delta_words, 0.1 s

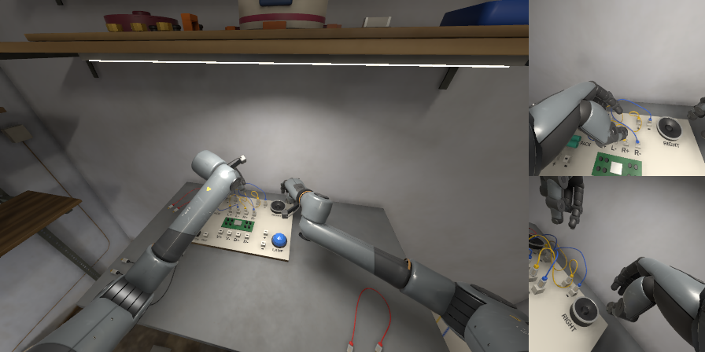R 90 484 532, -12 87 48, -21 -49 84, 23, tips 17 27 123, 25 67 124, 6 67 125, -13 40 67. L -86 436 533, 44 89 9, 30 -5 -95, 14, tips 17 -25 124, 25 -68 125, 6 -44 75, -13 -40 67. Base. Head 0 36. Camera 1471, 0 59 81, 100 0 0

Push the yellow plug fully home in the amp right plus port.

R right 0 open 1t500500500i500500500m500499500r500500500 L down 21 tipnear 1 tipright 3 close 1t500500500i500500500m500500500r500500500 B500500500
